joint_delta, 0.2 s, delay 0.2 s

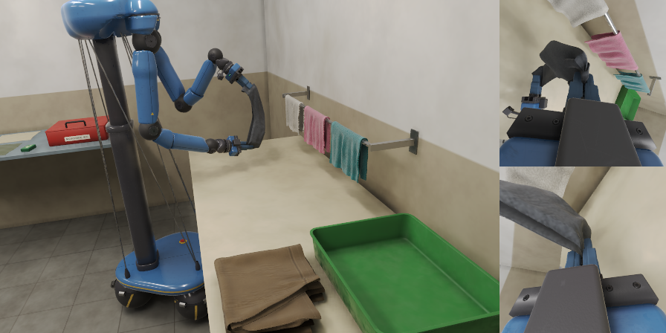R joints -22 -14 83 -150 -10 -160, 507 -66 115, 94 28 -21, 4 -68 -74, 7. L joints -32 17 127 -5 -100 59, 529 -39 414, 64 -29 -71, 29 -77 58, 7. Torso joints 787. Base. Camera 159 -1850 702, 17 92 -36, 97 -21 -7

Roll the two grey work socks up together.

R495500502565499592494 L502472535494486514493 B500500500
